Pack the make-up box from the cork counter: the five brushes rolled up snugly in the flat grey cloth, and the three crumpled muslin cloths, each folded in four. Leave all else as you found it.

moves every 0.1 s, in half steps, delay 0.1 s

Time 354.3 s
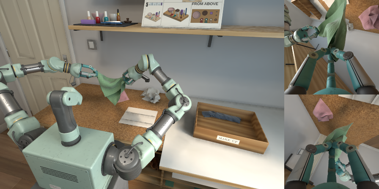C528 R481598484446567551437507423002t500492645i508505646m493505645e553600415 L431587487588537529455584530000t500505648i505493647m493493649e329571420

R479574512508498507500 L511434491462488505500e546456499
R475576514508498505500 L513432493462488505500e548460504
R473572512506498504500 L515430491464490505500e552464508
R479550506 L517428489464490505500e555470516
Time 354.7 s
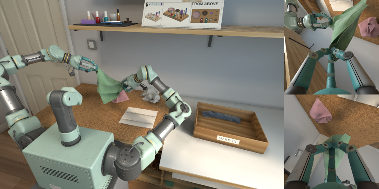C528 R477612487443563553437508422002t500492645i508505646m493505645e555612416 L433576486585546525451587507000t500505648i505493647m493493649e336563418

R490524501502500502500 L517432489465492505500e553476522
L513452491476494504500e539486519
L506474494
R500498498
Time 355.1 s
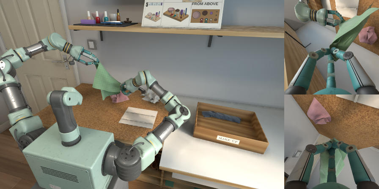C528 R476617487442562553437508422002t500492645i508505646m493505645e555617417 L435566485582553520448585488000t500505648i504493647m493493649e345558421

hold
hold
L500498498500500500500
hold
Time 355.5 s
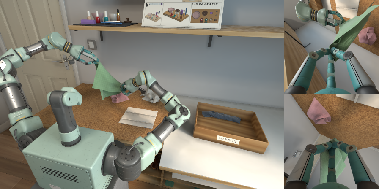C528 R475617487442562553437508422002t500492645i508505646m493505645e555617417 L435566485582553520448585488000t500505648i504493647m493493649e345558421

R500496498
hold
hold
hold
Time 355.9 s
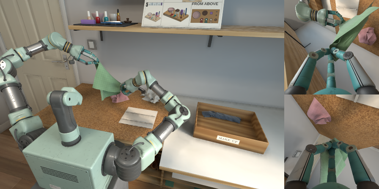C528 R475617487442562553437508422002t500492645i508505646m493505645e555617417 L435566485582553519448585488000t500505648i504493647m493493649e345558421

hold
hold
hold
hold
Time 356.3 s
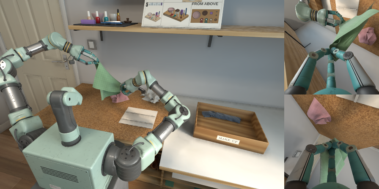C528 R475617488442562553437508422002t500492645i508505646m493505645e555617417 L435566485582553519448585488000t500505648i504493647m493493649e345558421

hold
hold
hold
hold
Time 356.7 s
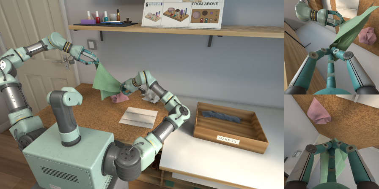C528 R475617488442562553437508422002t500492645i508505646m493505645e555617417 L435566485582553519448585488000t500505648i504493647m493493649e345558421

hold
hold
R492500499
R484502501t500507496i490494493m510494493
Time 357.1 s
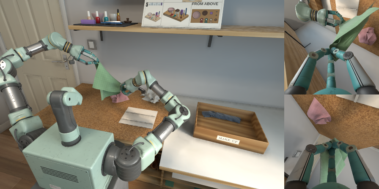C528 R475617488442562553437508422002t500492645i508505646m493505645e555617417 L435566485582553519448585488000t500505648i504493647m493493649e345558421

R482504499t500495499i502501498m497501498
R490504493t500494501i504502501m495502501
R516506479504502502500t500485502i513508501m486507502
R541506463506504504500t500481502i516510502m483510503 L502496496
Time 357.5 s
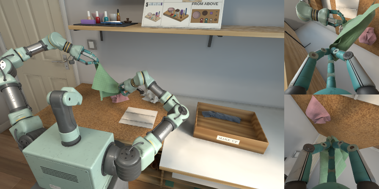C528 R473618487442562553437508422009t500486646i510506645m489506645e554617418 L435566485582553519448585488000t500505648i504493647m493493649e345558421

R556506448507506509500t500487501i512507501m488507501
R555506438507506509500t500495500
R531506434507504513500m499501500
R505506432507504515500
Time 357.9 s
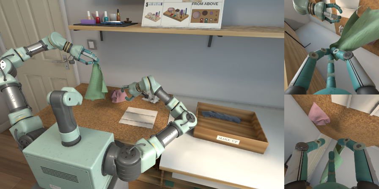C528 R482619479441557558434509425041t500471647i524514647m475514647e562622411 L435566485582553519448585488000t500505648i504493647m493493649e345558421

R483508429507504517500
R474508424507504517500
R470508424507504519500
R471508428507502519500
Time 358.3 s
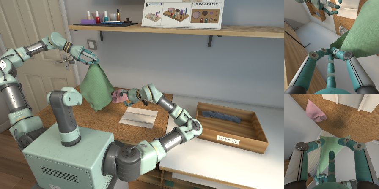C528 R479621465437547562431505427041t500472647i524514647m476514647e569630402 L435566485582553519448585488000t500505648i504493647m493493649e345558421

R476506440507502519500
R483504457507502517500
R490500475
hold
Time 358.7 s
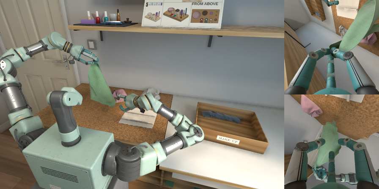C528 R475622457434539565430501429041t500472647i524514647m476514647e570635400 L435566485582553519448585488000t500505648i504493647m493493649e345558421

R498498496500500502500
hold
hold
hold
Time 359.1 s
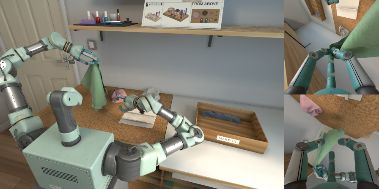C528 R475622457434537565430500429041t500472647i524514647m476514647e570637399 L435566485582553519448585488000t500505648i504493647m493493649e345558421

hold
hold
hold
hold
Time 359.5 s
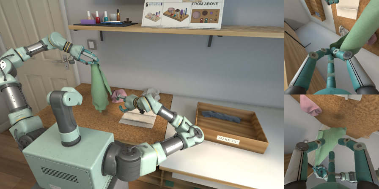C528 R475622457434537565430500429041t500472647i524514647m476514647e570637399 L435566485582553519448585488000t500505648i504493647m493493649e345558421

hold
hold
hold
hold
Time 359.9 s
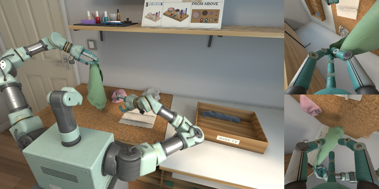C528 R475622457434537565430500429041t500472647i524514647m476514647e570637399 L435566485582553519448585488000t500505648i504493647m493493649e345558421

hold
hold
hold
hold
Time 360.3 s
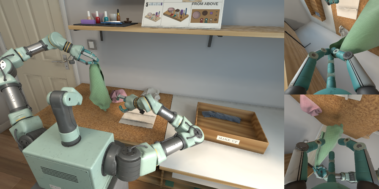C528 R475622457434537565430500429041t500472647i524514647m476514647e570637399 L435566485582553519448585488000t500505648i504493647m493493649e345558421

hold
hold
hold
hold
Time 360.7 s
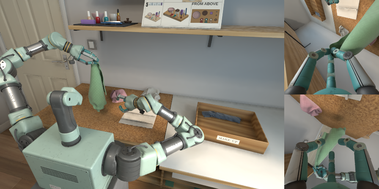C528 R475622457434537565430500429041t500472647i524514647m476514647e570637399 L435566485582553519448585488000t500505648i504493647m493493649e345558421

hold
hold
hold
hold
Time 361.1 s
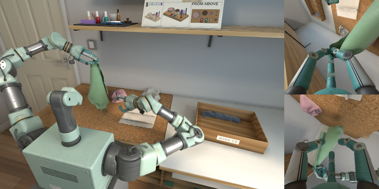C528 R475622457434537565430500429041t500472647i524514647m476514647e570637399 L435566485582553519448585488000t500505648i504493647m493493649e345558421

hold
hold
hold
hold
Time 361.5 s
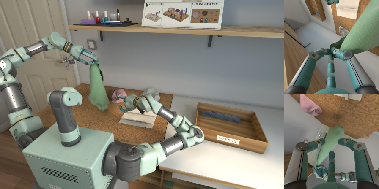C528 R475622457434537565430500429041t500472647i524514647m476514647e570637399 L435566485582553519448585488000t500505648i504493647m493493649e345558421

hold
hold
hold
hold
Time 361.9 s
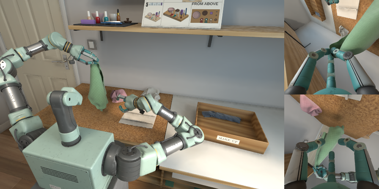C528 R475622457434537565430500429041t500472647i524514647m476514647e570637399 L435566485582553519448585488000t500505648i504493647m493493649e345558421

hold
hold
hold
hold
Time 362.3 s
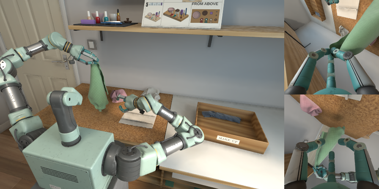C528 R475622457434537565430500429041t500472647i524514647m476514647e570637399 L435566485582553519448585488000t500505648i504493647m493493649e345558421

hold
hold
hold
hold
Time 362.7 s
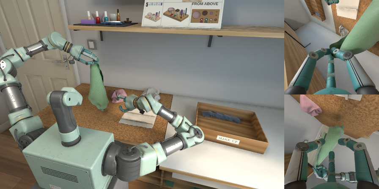C528 R475622457434537565430500429041t500472647i524514647m476514647e570637399 L435566485582553519448585488000t500505648i504493647m493493649e345558421

hold
hold
hold
hold
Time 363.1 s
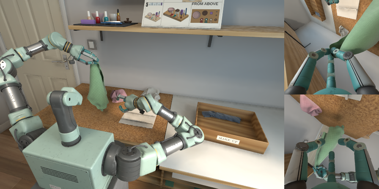C528 R475622457434537565430500429041t500472647i524514647m476514647e570637399 L435566485582553519448585488000t500505648i504493647m493493649e345558421

hold
hold
hold
hold
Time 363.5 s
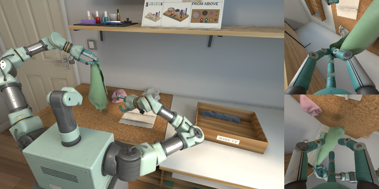C528 R475622457434537565430500429041t500472647i524514647m476514647e570637399 L435566485582553519448585488000t500505648i504493647m493493649e345558421

hold
hold
hold
hold
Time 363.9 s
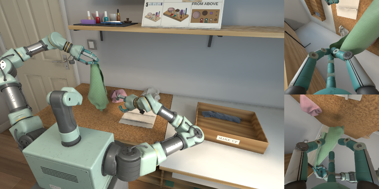C528 R475622457434537565430500429041t500472647i524514647m476514647e570637399 L435566485582553519448585488000t500505648i504493647m493493649e345558421

hold
hold
hold
hold
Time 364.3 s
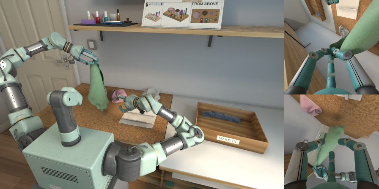C528 R475622457434537565430500429041t500472647i524514647m476514647e570637399 L435566485582553519448585488000t500505648i504493647m493493649e345558421

hold
hold
hold
hold
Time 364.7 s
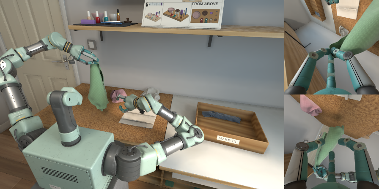C528 R475622457434537565430500429041t500472647i524514647m476514647e570637399 L435566485582553519448585488000t500505648i504493647m493493649e345558421

hold
hold
hold
hold
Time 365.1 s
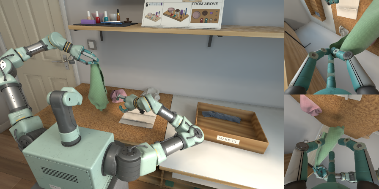C528 R475622457434537565430500429041t500472647i524514647m476514647e570637399 L435566485582553519448585488000t500505648i504493647m493493649e345558421

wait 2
R500500502500494500500 L493500487502508504500e497510512
R501500508502486500500 L488504479505518508500e495518520
R503502514502482502500 L484506473507524513500e492522525
R503500516502480502500 L484506471507526513500e496522528
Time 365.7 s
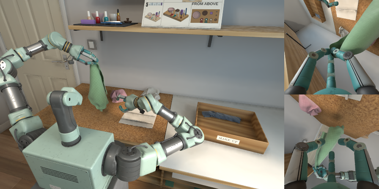C528 R475622457432537563432500426041t500472647i524514647m476514647e570637399 L434566483582555517446584491000t500505648i504493647m493493649e345559422

R503502514500480502500 L484504471507526513500e500520528
R503500512502480502500 L484504473507526513500e504518526
R503500512502480502500 L484504473507526515500e510510521
R503500514502480502500 L486504475507526515500
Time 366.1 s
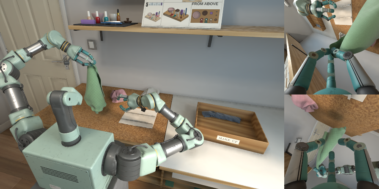C528 R475623460423536553443500418041t500472647i524514647m476514647e570641399 L431568478579561505439579505000t500505648i504493647m493493649e344563427

R503502514500478502500 L488504475507526515500
R501502514500478502500 L490504475507526513500
R501502514500480502500 L490504477507526513500
R501502514502480502500e491504511 L490504477507528515500
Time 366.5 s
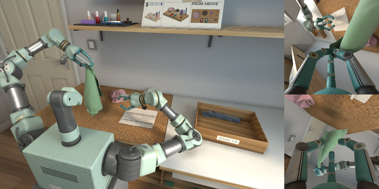C528 R476623463417535543454499411041t500472647i524514647m476514647e568643400 L429569474574567496434573519000t500505648i504493647m493493649e346562428

R501502514502480502500e489502515 L490502479507528515500
R503502514502480502500 L490502479507526515500
R503500514502480502500 L491502481507526513500
R503500514502480502500 L491502481507526513500
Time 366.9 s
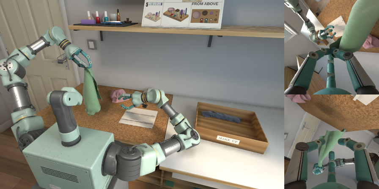C528 R476624465412534532465499406041t500472647i524514647m476514647e566643403 L427570471566574488433566532000t500505648i504493647m493493649e350561429

R501500514500480500500 L493502483507526513500
R501500514500480500500 L493502483509526515500
R501500514500480502500 L495500486507526515500
R501502512502478502500 L495500486507526515500
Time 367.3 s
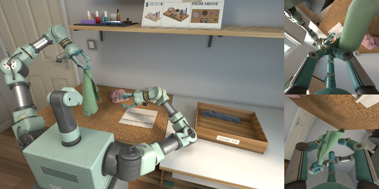C528 R476624468408533523476499403041t500472647i524514647m476514647e564643406 L425571468559578482434560544000t500505648i504493647m493493649e353559430

R501502512502480502500 L497500488507526513500
R501502514502480502500 L497500488507526513500
R501500514500480502500 L497500490507526513500
R501500514500480502500 L497500490507526515500
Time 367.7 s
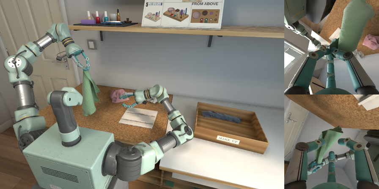C528 R476625470406532511488500401041t500472647i524514647m476514647e560643410 L424572466549584477437553557000t500505648i505493647m493493649e359557430

L499500492507526515500
L501498492509528513500
R500498498502498500500 L501498492509528513500
L500498494507526513500
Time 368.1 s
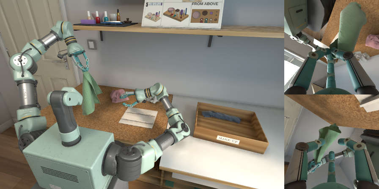C528 R476625472405531503497500400041t500472647i524514647m476514647e557641414 L424572465537589473444544570000t500505648i505493647m493492649e367554430

L500498496
L500498498502508504500
hold
hold
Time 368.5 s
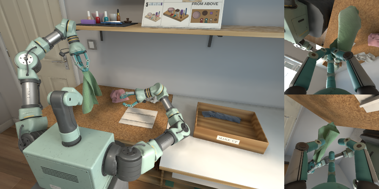C528 R477625472405531503498500400041t500472647i524514647m476514647e557641414 L424572465530591472449540576000t500505648i505493647m493492649e371553430

hold
hold
L500500496
hold
